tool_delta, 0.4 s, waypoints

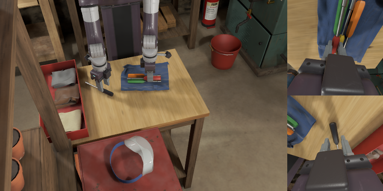R -223 1026 1011, 0 100 1, -53 1 -85, 39. L 4 1037 1075, 0 100 1, 2 -1 100, 22. Base. Camera 1874, -2 74 68, 100 3 0

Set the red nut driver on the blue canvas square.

R500500500 L500500506500500500478 B500500500
